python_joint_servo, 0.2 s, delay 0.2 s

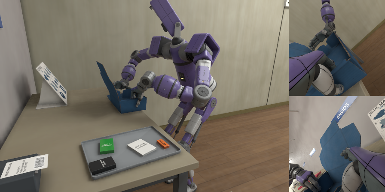R joints 47 82 -65 106 38 49 87, 400 -214 895, 7 98 -17, 94 0 34, 96, tips 15 -32 110, 21 126 111, 4 126 112, -13 127 108. L joints 67 34 -45 112 -104 71 131, 442 15 845, 19 -15 -97, 16 98 -12, 17, tips 15 -30 124, 23 -61 125, 7 -62 124, -10 -43 54. Torso joints 385. Base. Camera 1020 979 1230, -53 -80 -29, -83 56 -1
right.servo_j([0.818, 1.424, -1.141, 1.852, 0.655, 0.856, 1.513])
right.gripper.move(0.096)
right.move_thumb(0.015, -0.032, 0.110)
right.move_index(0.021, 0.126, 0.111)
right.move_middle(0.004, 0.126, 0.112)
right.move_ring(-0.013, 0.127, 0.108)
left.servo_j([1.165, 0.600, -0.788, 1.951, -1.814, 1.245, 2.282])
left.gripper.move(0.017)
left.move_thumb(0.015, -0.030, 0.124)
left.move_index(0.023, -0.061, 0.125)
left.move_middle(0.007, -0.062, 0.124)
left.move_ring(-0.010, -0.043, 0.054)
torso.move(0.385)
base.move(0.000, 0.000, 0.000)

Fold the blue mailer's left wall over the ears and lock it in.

right.servo_j([0.817, 1.420, -1.139, 1.857, 0.661, 0.845, 1.503])
right.move_index(0.021, 0.125, 0.111)
right.move_ring(-0.012, 0.127, 0.108)
left.servo_j([1.162, 0.600, -0.787, 1.947, -1.810, 1.242, 2.279])
left.gripper.move(0.001)
left.move_thumb(0.017, -0.044, 0.121)
left.move_index(0.023, -0.057, 0.123)
left.move_middle(0.007, -0.060, 0.123)
